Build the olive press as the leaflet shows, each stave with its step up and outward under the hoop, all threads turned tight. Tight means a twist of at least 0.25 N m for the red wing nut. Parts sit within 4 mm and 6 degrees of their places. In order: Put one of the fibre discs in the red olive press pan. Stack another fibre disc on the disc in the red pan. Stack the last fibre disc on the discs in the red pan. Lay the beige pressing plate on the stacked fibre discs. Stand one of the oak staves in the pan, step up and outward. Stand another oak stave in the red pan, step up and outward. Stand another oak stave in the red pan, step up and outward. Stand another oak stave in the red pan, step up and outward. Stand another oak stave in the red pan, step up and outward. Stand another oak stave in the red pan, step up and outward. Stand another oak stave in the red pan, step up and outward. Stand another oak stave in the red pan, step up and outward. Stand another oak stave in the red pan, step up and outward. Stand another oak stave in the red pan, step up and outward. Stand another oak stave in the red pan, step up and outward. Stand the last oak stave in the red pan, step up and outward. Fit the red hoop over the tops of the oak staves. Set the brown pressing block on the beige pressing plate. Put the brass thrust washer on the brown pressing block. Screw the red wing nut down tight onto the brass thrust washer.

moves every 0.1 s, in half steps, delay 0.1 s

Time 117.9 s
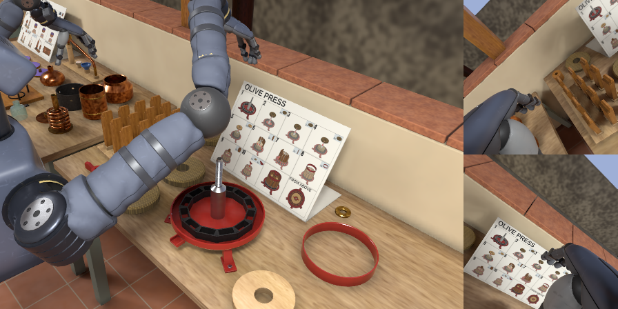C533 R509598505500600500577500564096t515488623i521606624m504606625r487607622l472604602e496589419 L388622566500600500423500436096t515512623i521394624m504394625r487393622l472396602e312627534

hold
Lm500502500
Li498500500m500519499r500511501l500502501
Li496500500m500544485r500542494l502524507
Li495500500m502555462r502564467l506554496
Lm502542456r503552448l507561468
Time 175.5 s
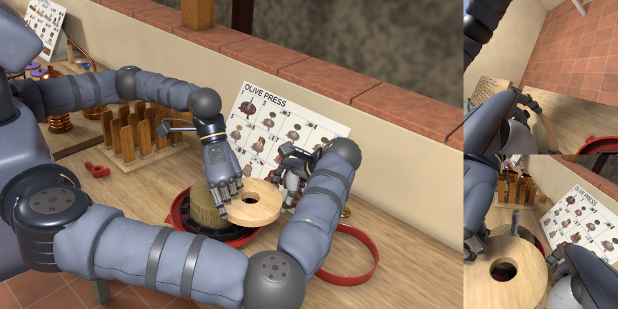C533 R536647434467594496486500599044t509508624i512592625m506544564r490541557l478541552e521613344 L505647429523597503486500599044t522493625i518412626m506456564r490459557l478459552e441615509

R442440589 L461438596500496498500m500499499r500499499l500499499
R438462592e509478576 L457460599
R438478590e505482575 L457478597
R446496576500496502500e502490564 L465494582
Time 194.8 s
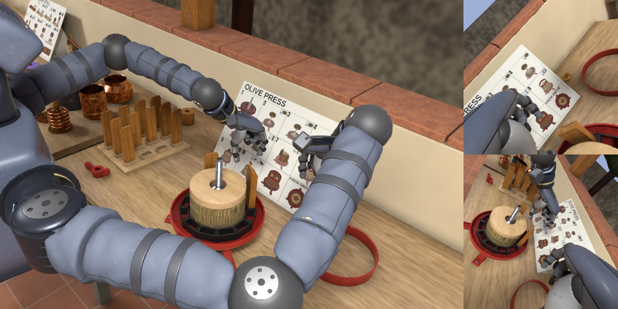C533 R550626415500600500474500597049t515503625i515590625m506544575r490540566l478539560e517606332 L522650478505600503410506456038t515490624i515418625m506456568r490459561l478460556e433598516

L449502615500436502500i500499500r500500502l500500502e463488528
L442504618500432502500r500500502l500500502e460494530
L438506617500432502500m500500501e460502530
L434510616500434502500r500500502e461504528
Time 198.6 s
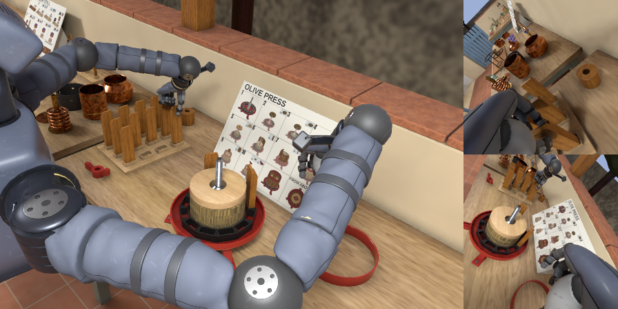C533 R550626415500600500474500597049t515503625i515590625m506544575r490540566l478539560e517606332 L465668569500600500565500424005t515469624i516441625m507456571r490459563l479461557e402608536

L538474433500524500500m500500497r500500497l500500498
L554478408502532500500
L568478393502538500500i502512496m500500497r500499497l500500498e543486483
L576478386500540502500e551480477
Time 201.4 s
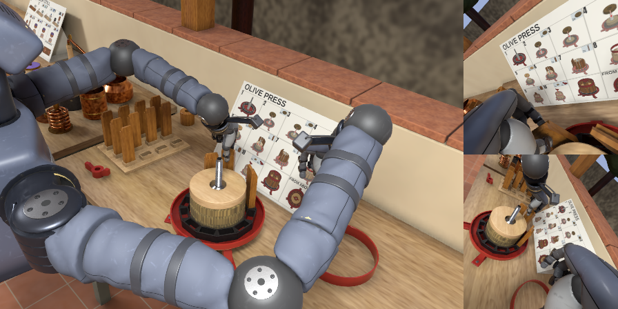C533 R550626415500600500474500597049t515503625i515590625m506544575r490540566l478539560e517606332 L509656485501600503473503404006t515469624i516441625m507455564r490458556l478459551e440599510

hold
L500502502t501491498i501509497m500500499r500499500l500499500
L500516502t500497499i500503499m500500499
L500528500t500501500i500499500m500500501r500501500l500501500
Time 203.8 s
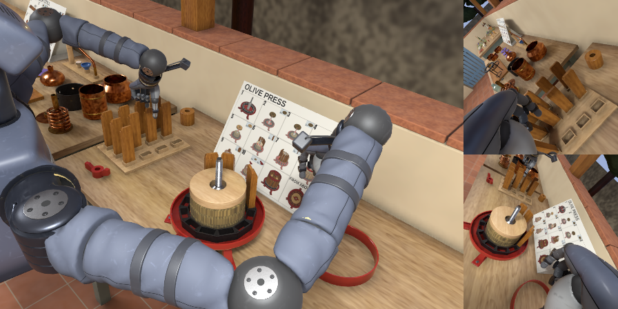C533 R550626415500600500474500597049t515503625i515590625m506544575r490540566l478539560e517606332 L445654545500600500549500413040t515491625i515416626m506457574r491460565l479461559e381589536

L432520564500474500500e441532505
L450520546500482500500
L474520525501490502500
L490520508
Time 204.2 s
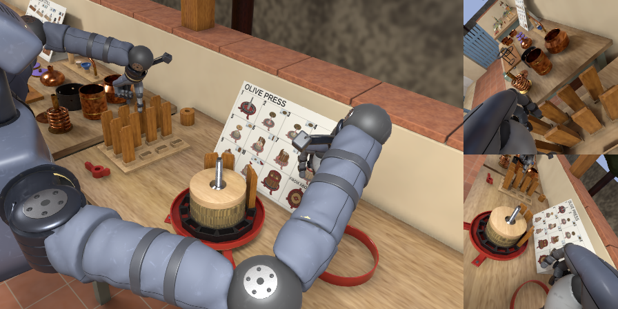C533 R550626415500600500474500597049t515503625i515590625m506544575r490540566l478539560e517606332 L431658559501600500563499423040t515491625i515416626m506457574r491460565l479461559e368595537

L500512500
hold
L500500500
hold
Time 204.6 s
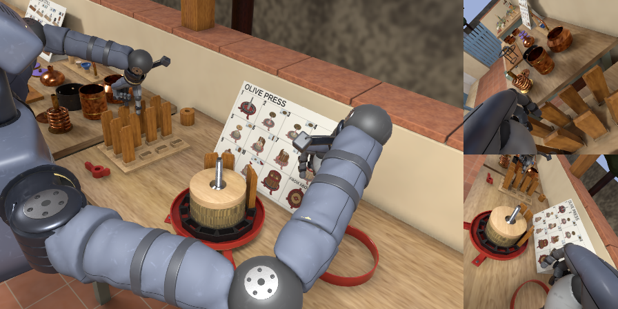C533 R550626415500600500474500597049t515503625i515590625m506544575r490540566l478539560e517606332 L429662561500600500565501424040t515491625i515416626m506457574r491460565l479461559e368596538

L500502500t500497500i500503500
L500510500t500489500i500511500
L498522501t500489500
L498534501t500490500i500512500
L498542501t500491500i500513500
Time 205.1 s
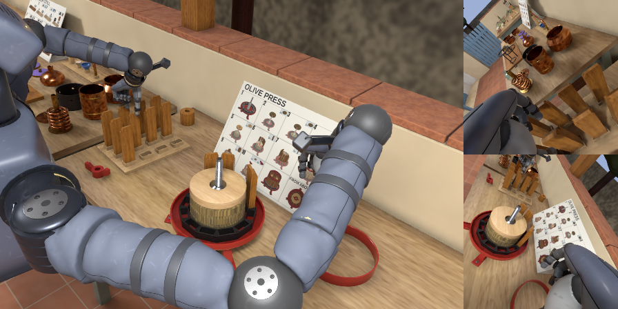C533 R550626415500600500474500597049t515503625i515590625m506544575r490540566l478539560e517606332 L429664561499600500565501424027t515483625i515424626m506457574r491460565l479461559e368597538

L500540500t500491500i501513500
L500530500t500490500i500507500
L500514500t500492500i500505500
Lt500496498i500507498
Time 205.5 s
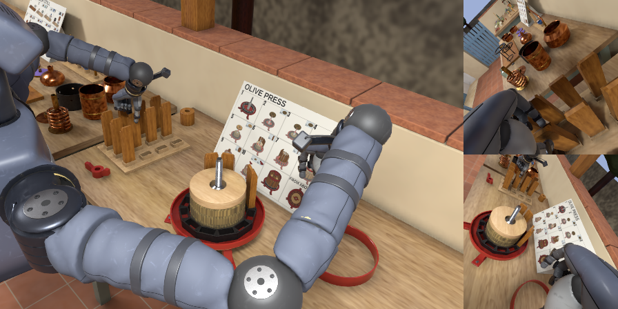C533 R550626415500600500474500597049t515503625i515590625m506544575r490540566l478539560e517606332 L429672561499600500565501424010t515472625i516438626m506457574r491460565l479461559e369600538

Lt500499500i500504500
Lt500495498i501506498
Lt501488497i501509497m500500497r499500498l500500498
L500498500t501485495i502512495r500500497l501500497
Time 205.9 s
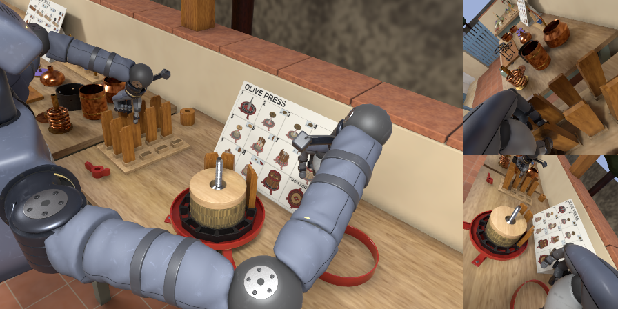C533 R550626415500600500474500597049t515503625i515590625m506544575r490540566l478539560e517606332 L429672561500600500565501424007t515470625i516440626m506457574r491460565l479461559e369600538

L500484500t501486496m500500497
L500468498i502512496m500500497r500500497l501499497
L508446492500506498500m500500497r500500497e491480496
L521426482500514500500m500500497l500500498e501468494
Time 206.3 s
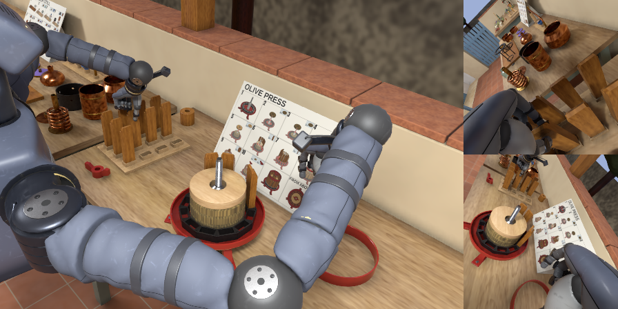C533 R550626415500600500474500597049t515503625i515590625m506544575r490540566l478539560e517606332 L429669561500600500565501424005t515468624i516441625m506457571r490460562l479461556e369599538

L546416461500528500500m500500497r500500497l500500498e518462494
L569416440500540500500e534460494
L584424429500548500500t502487497m500500497r500499497l500499498e545458492
L587432424500550500500e554458490
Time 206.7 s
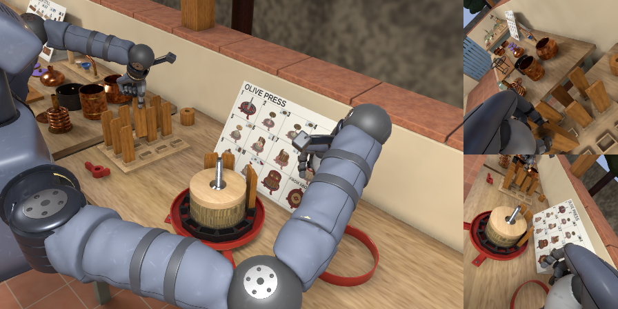C533 R550626415500600500474500597049t515503625i515590625m506544575r490540566l478539560e517606332 L438653553500600501550500413005t515468624i516440625m506456567r490460559l479460553e371591537

L590440420500550500500m500500497l500499498e558458487
L593444419500552500500m500499498r499499499e561460483
L594448415500552500500e567462478
L594448415500550500500e565464476
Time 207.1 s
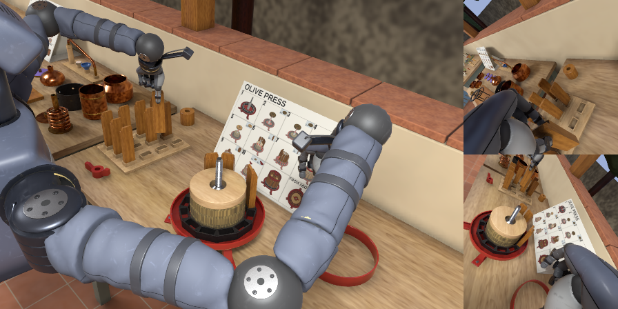C533 R550626415500600500474500597049t515503625i515590625m506544575r490540566l478539560e517606332 L457639537500600501514501401005t515468624i516440625m506456564r490459557l478459551e384582534

L594452415500550500500m500499499r500499499l500499500e568468473
L594456413498550500500e566472470
L594458413498550500500e565476468
L593460411500552498500e566480464
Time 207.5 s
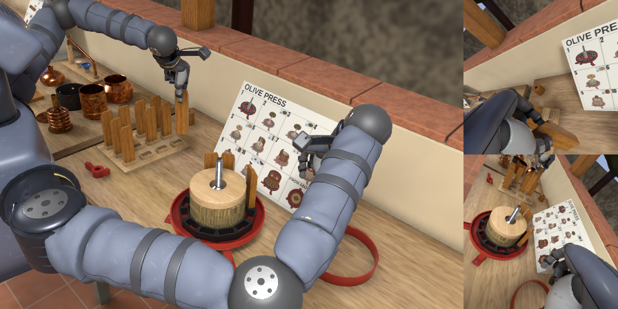C533 R550626415500600500474500597049t515503625i515590625m506544575r490540566l478539560e517606332 L477629518500600501477501403006t515468624i516440625m506455563r490458556l478458551e399575528

L593462411500552498500e564486463
L595466411500552498500e564490462
L595468409500554500500e565496460
L593472407498556500500e563500457
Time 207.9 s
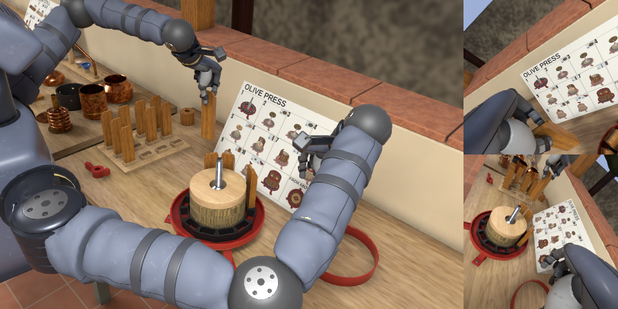C533 R550626415500600500474500597049t515503625i515590625m506544575r490540566l478539560e517606332 L498621499500600501442501419006t515468624i516440625m506455563r490457556l478458551e413572520

L593478407499560498500e563508459
L593484407500564498500e563518457
L592496404500570498500e565530458
L586514403499574498500e564544462
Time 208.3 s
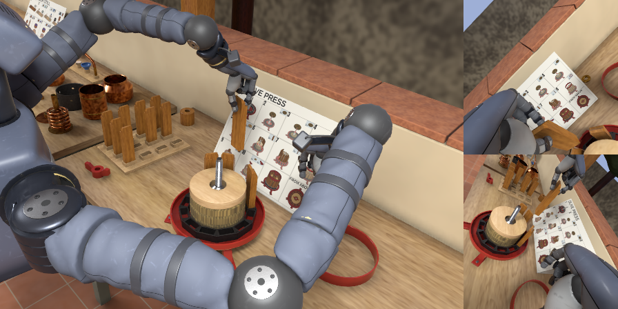C533 R550626415500600500474500597049t515503625i515590625m506544575r490540566l478539560e517606332 L518616478500600501412501452006t515468624i516440626m506455563r490457556l478458551e428573510

L569540413499574498500e553554473
L547566431499570498500e542566489
L515596454499560498500e522574513
L487616476498546500500e503574531
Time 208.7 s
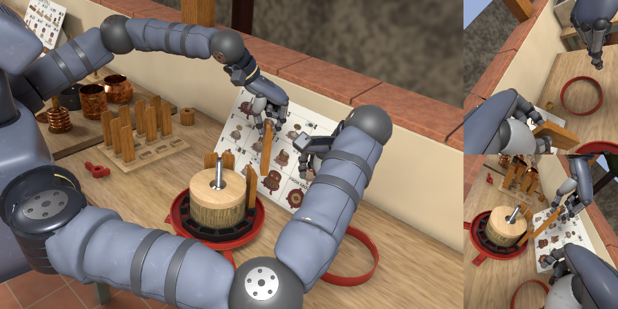C533 R550626414500600500474500597049t515503625i515590625m506544575r490540566l478539560e517606332 L533624459501600501400501503006t515468624i516440626m506455563r490457556l478458551e440584503

L468616497498528500500
L462600506498514500500
L468572507
L478544505
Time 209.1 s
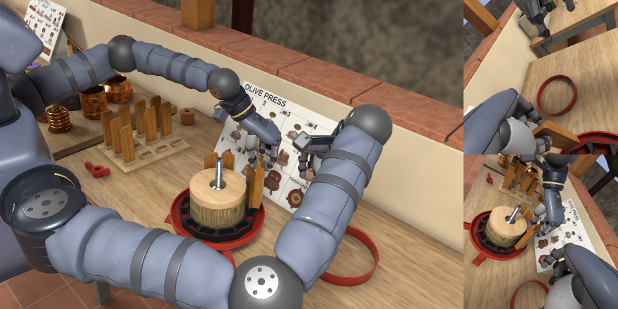C533 R550626415500600500474500597049t515503625i515590625m506544575r490540566l478539560e517606332 L528647456501600500404501527006t515468624i516440625m506455563r490457556l478458551e439598510

L491518502
L496506501
hold
hold
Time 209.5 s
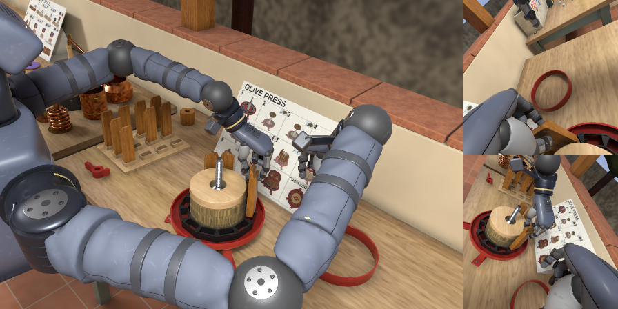C533 R550626415500600500474500597049t515503625i515590625m506544575r490540566l478539560e517606332 L525653457501600500404501527006t515468624i516440625m506455563r490457556l478458551e437601513

hold
hold
L500502498
L500506498500498498500
L500516498
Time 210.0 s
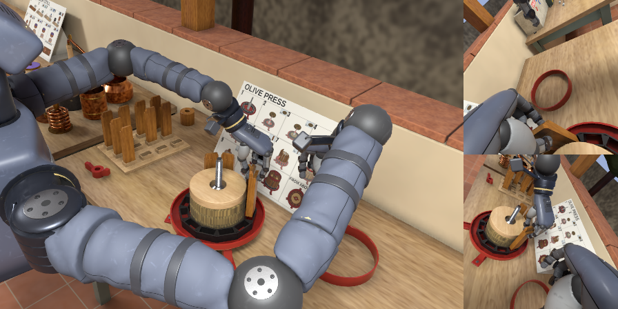C533 R550626415500600500474500597049t515503625i515590625m506544575r490540566l478539560e517606332 L525653457501600500404501527006t515468624i516440625m506455563r490457556l478458551e437601513

L500522500
L498516500e500500500
hold
hold
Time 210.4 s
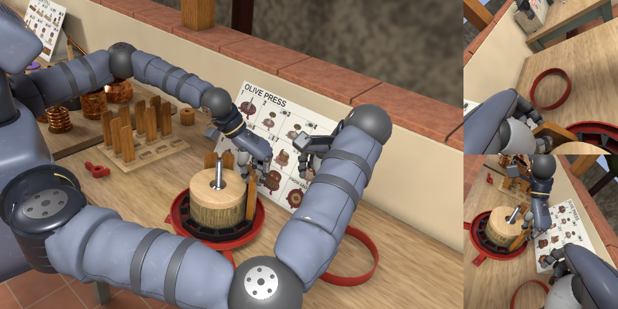C533 R550626415500600500474500597049t515503625i515590625m506544575r490540566l478539560e517606332 L525657457502600500404502526006t515468624i516440625m506455563r490457556l478458551e437602513

hold
L500516500t501490497i501510497
L502530500t500497499i500503499
L500512500t500501500i500499500
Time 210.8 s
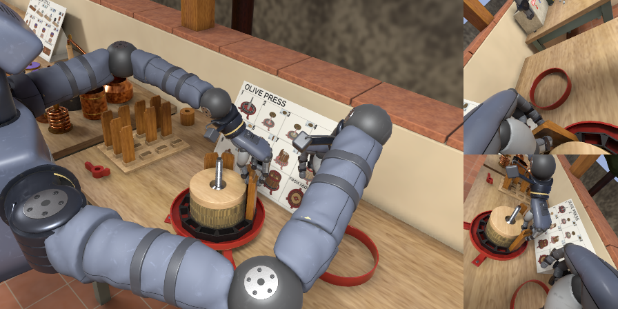C533 R550626415500600500474500597049t515503625i515590625m506544575r490540566l478539560e517606332 L525658457502600500404502526006t515468624i516440626m506455563r490457556l478458551e437602513

L500478500t500502500i500498500
L498452501500498500500t500503500i500497500
L496442507500496500500t500504500i499496500
L489448530500484500500t500511500i499488500m500502504r500500503l501502503
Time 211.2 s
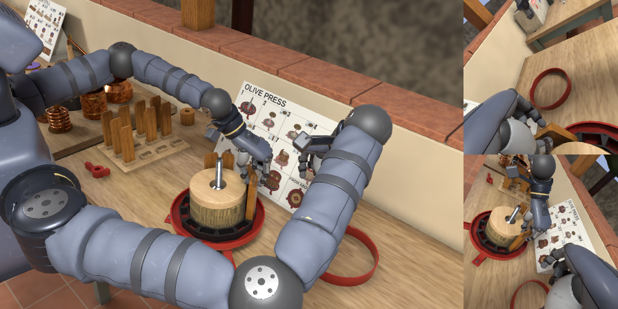C533 R550626415500600500474500597049t515503625i515590625m506544575r490540566l478539560e517606332 L525655457502600500403502526009t515470625i516438626m506455563r490457556l478458551e437601513

L480464559500470500500t500518500i500481500m500501504r500501504l500501503e468464523
L465478588500454500500t500517500i500482500m500500506r500502507l500501504
L452484608500442500500t500511500m500500506r500501504l500501502
L442492618500434502500m500500506r500500504l501502504
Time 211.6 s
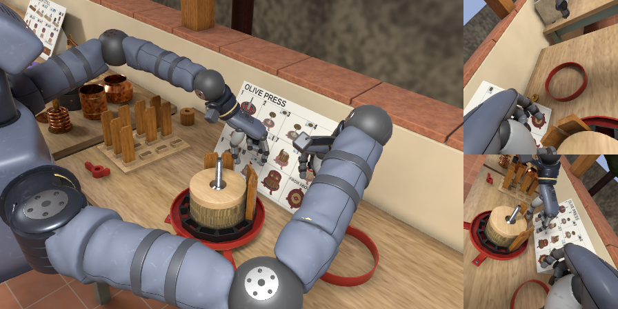C533 R550627414500600500474500597049t515503625i515590625m506544575r490540566l478539560e517606332 L521647468502600500400502505034t515486625i515420626m506456567r490459560l478459554e430594518

L435500620500430502500m500501505r500500502e438482539
L430506617501430502500r500500502l501501503e437482535
L424510614501430502500r500500502e439490531
L419512609500430500500r500500502l500500501e440498529
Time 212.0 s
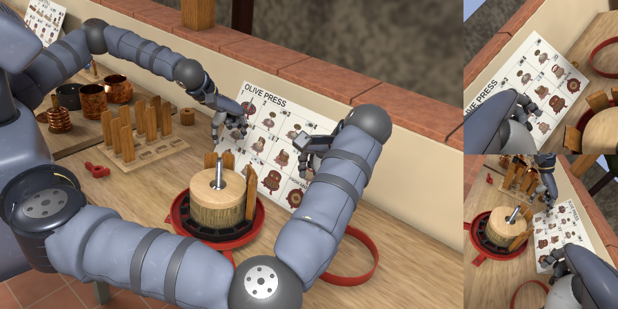C533 R550626415500600500474500597049t515503625i515590625m506544575r490540566l478539560e517606332 L508646493502600500410502457040t515491625i515416626m506457574r490459564l479461558e416591527

L416514608500428500500r500501501e443502526
L410516604500430502500l500500501e441504523
L407516602500430502500e444506520
L407516600500430502500e445508518
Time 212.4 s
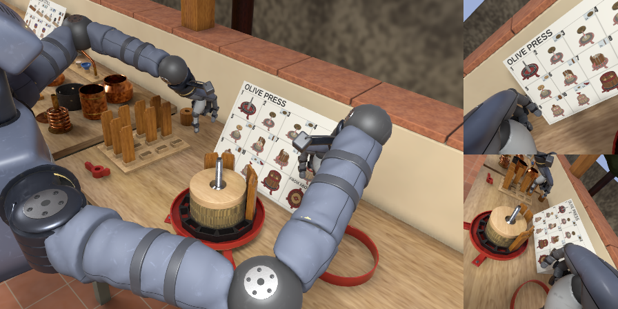C533 R550626415500600500474500597049t515503625i515590625m506544575r490540566l478539560e517606332 L490649516502600500443501418040t515491625i515416626m506457574r490460566l479461559e403591533

L405518599501430502500
L405518599500430502500
L405518599500430502500e450514511
L407516602500428502500e455512508
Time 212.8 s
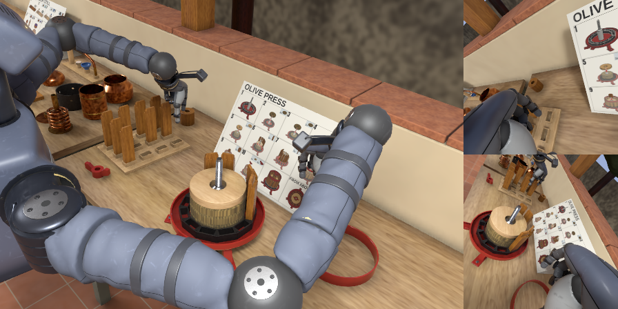C533 R550626415500600500474500597049t515503625i515590625m506544575r490540566l478539560e517606332 L470652538501600501492501400040t515491625i515416626m506457574r490460566l479461560e390594537

L411514601500430502500e459514507
L416516598500434502500e470516505
L425518592500440502500e474518504
L442518575500452502500e485514503
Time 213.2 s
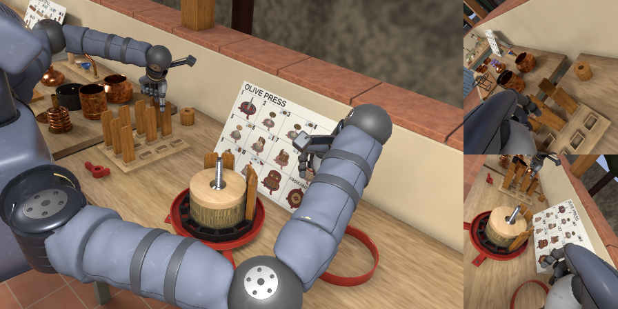C533 R550626415500600500474500597049t515503625i515590625m506544575r490540566l478539560e517606332 L451656559501600500542500409040t515491625i515416626m506457574r490460566l479461560e381597538

L461518553500464500500e498508501
L479520528502480500500
L491520510
L500512502
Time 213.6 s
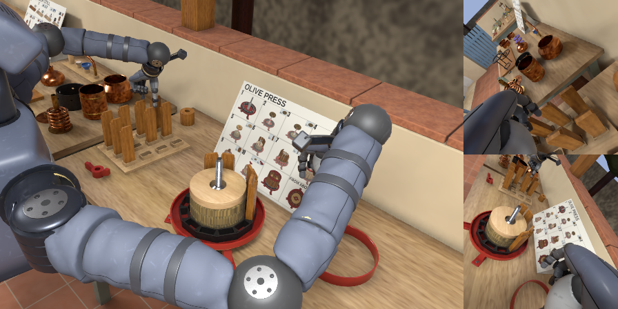C533 R550626415500600500474500597049t515503625i515590625m506544575r490540566l478539560e517606332 L441660571500600500565500424040t515491625i515416626m506457574r490460566l479461560e379600539

L500504500500500500500
hold
hold
L502510500t500497500i500503500
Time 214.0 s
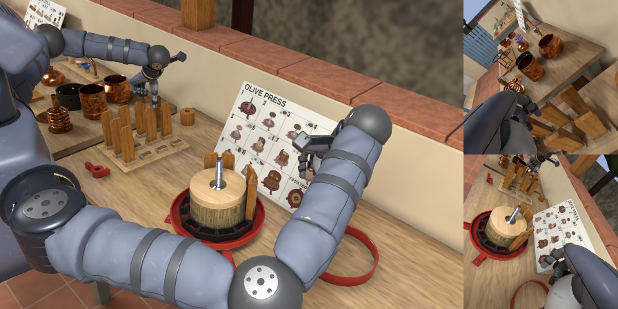C533 R550626415500600500474500597049t515503625i515590625m506544575r490540566l478539560e517606332 L441661571500600500565500424040t515491625i515416626m506457574r490460566l479461560e379600539

L502522500t500489500i500511500
L500536500
L500542500t500490500i500512500
L500538500t500491500i501514500
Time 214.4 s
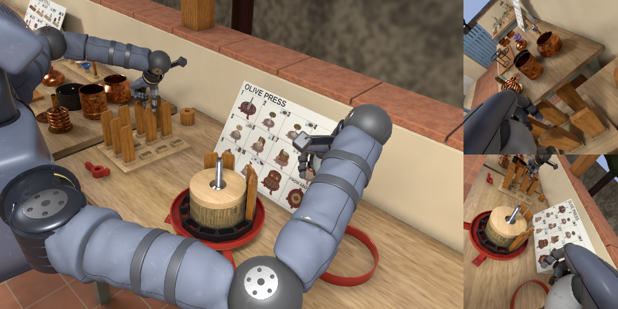C533 R550626415500600500474500597049t515503625i515590625m506544575r490540566l478539560e517606332 L441667571500600500565500424026t515482625i515425626m506457574r490460566l479461560e380602539

L500528500t500490500i501514500
L498516500t500489499i500508499
Lt500494499i500504499
Lt501496498i501507498m500500499r500500499l500499499
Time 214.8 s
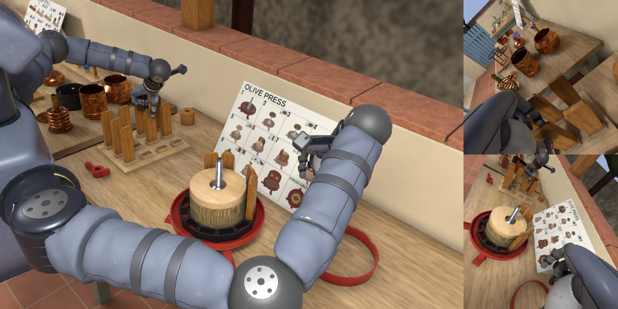C533 R550626415500600500474500597049t515503625i515590625m506544575r490540566l478539560e517606332 L441672572500600500565500424008t515471624i515439626m506457574r490460566l479461560e381605539

Lt501493498i502512497m500500497r500500497l501500498
Lt501490497i502514496l501500497
L500496500t501488497m500500497r500500497l501500497
L500484500m500500497r500500497
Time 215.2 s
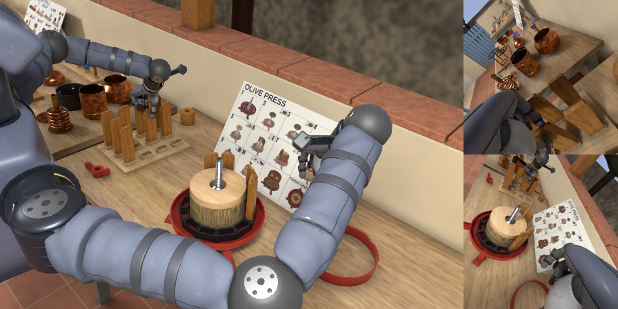C533 R550626415500600500474500597049t515503625i515590625m506544575r490540566l478539560e517606332 L441672572500600500565500424006t515471624i516443625m507457571r490460563l479461557e381605539

L502470499t501487496m500500497r500500497l501500497
L506466493500502500500m500500497r500500497
L514468483500508500500m500500497r500500497l500500498
L533472463500518500500e515482497
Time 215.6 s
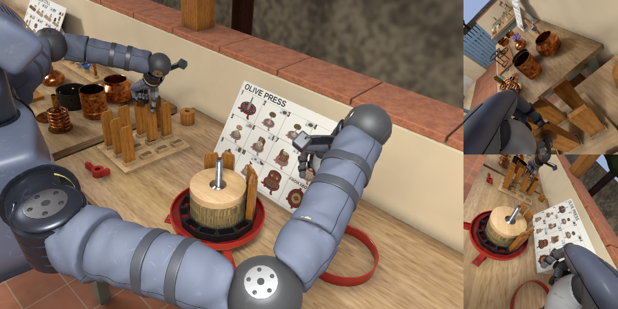C533 R550626415500600500474500597049t515503625i515590625m506544575r490540566l478539560e517606332 L442667571500600500564500424006t515470624i516442625m507456568r490460560l480461554e380603539

L554474443500528500500t501488497i502512496m500500497r500499498l500499498e528480496
L577478423500538500500e545484494
L596480413500544500500e562484490
L605484411500544500500m500499498r499499499l500499499e575484485
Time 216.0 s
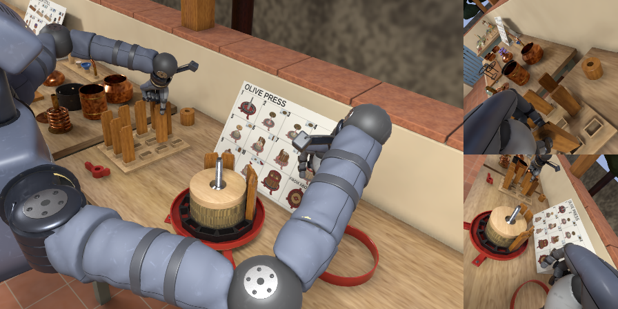C533 R550626415500600500474500597049t515503625i515590625m506544575r490540566l478539560e517606332 L455662557500600500545500411006t515470624i516442625m507456565r491460558l479460552e386600538

L609486412500544500500e583488480
L610488415500542500500e584488474
L610488417500542500500r500499499l500499499e585490468
L610486417500542500500e582492464
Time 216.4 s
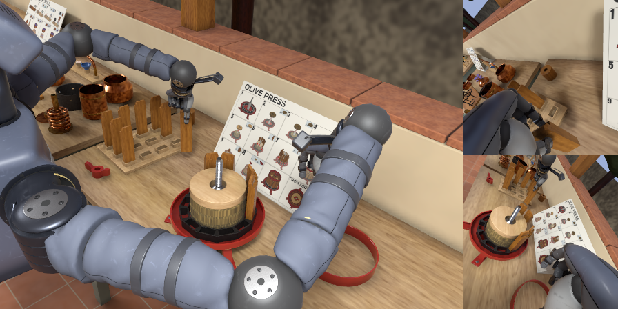C533 R550626415500600500474500597049t515503625i515590625m506544575r490540566l478539560e517606332 L479659539500600501515501401006t515470624i516442625m507455563r490459557l479459551e403597534

L608486416500542498500e581494459
L606486414500544498500r500498499e576494456
L603484409500546498500e570494453
L594480403500546498500e565494451
